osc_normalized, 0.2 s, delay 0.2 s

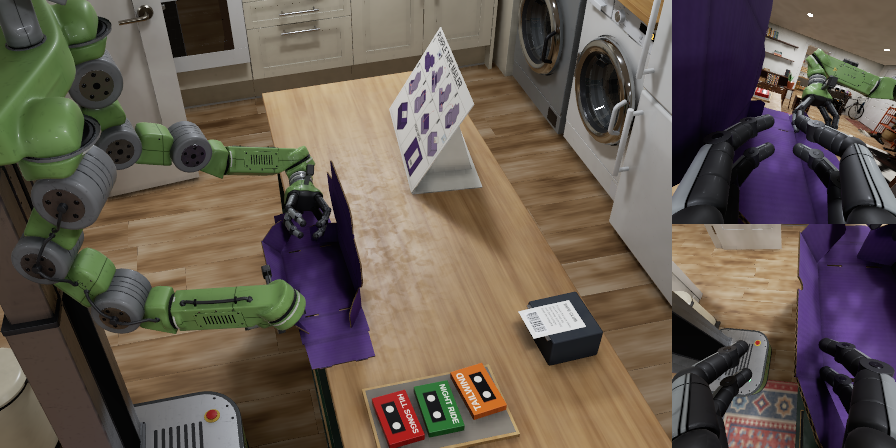R 368 -96 903, -8 65 -75, 99 12 1, 78, tips 18 -47 146, 18 47 146, -18 50 146, -18 -47 146. L 489 83 969, -4 -100 -5, -96 2 26, 22, tips 19 19 146, 18 -19 147, -18 -19 147, -18 19 147. Base. Camera 366 -1218 2112, 11 75 -66, 98 -19 -5

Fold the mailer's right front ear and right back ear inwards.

[0.050, -0.185, 0.062, 0.000, 0.000, 0.000, -0.41, 0.000, -0.015, 0.000, 0.000, 0.016, 0.000, 0.000, 0.023, 0.004, 0.000, -0.017, 0.000, 0.000, 0.000, 0.000, 0.000, 0.000, 0.000, 0.65, 0.000, 0.000, 0.000, 0.000, 0.000, 0.000, 0.000, -0.006, -0.002, 0.000, 0.000, 0.000, 0.000, 0.000, 0.000]
